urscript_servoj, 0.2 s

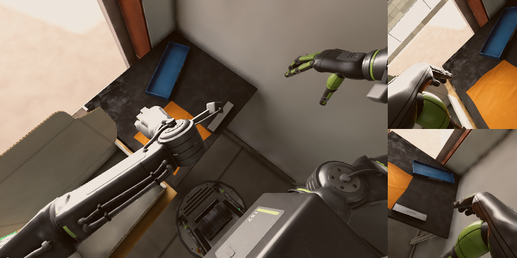R joints 68 122 -26 132 117 -79 23, 249 -381 418, 0 0 -100, 100 0 0, 96, tips 15 -12 123, 21 106 124, 4 106 125, -13 107 122, -28 104 102. L joints 112 17 -89 112 76 -92 94, 425 -19 336, 0 0 -100, -100 0 0, 96, tips 15 12 123, 21 -106 124, 4 -106 125, -13 -107 122, -28 -104 102. Torso joints 452. Base. Camera 257 48 835, 22 -26 -94, -66 -75 5
servoj([1.1829, 2.1356, -0.4485, 2.2964, 2.0374, -1.3726, 0.4050]) # right
rq_move(0) # right
set_thumb([0.015, -0.012, 0.123]) # right
set_index([0.021, 0.106, 0.124]) # right
set_middle([0.004, 0.106, 0.125]) # right
set_ring([-0.013, 0.107, 0.122]) # right
set_little([-0.028, 0.104, 0.102]) # right
servoj([1.9631, 0.2947, -1.5542, 1.9469, 1.3241, -1.6038, 1.6427]) # left
rq_move(0) # left
set_thumb([0.015, 0.012, 0.123]) # left
set_index([0.021, -0.106, 0.124]) # left
set_middle([0.004, -0.106, 0.125]) # left
set_ring([-0.013, -0.107, 0.122]) # left
set_little([-0.028, -0.104, 0.102]) # left
set_torso([0.452])
set_base([0.000, 0.000, 0.0000])

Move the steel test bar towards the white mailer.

servoj([1.1486, 2.0917, -0.4983, 2.3352, 1.9642, -1.3037, 0.4374]) # right
set_thumb([0.015, -0.007, 0.125]) # right
set_index([0.021, 0.102, 0.125]) # right
set_middle([0.004, 0.103, 0.125]) # right
set_ring([-0.013, 0.102, 0.122]) # right
set_little([-0.028, 0.101, 0.104]) # right
servoj([1.9374, 0.3616, -1.5534, 2.0307, 1.2989, -1.5570, 1.5849]) # left
rq_move(2) # left
set_thumb([0.015, 0.007, 0.125]) # left
set_index([0.021, -0.102, 0.125]) # left
set_middle([0.004, -0.103, 0.125]) # left
set_ring([-0.013, -0.102, 0.122]) # left
set_little([-0.028, -0.101, 0.104]) # left
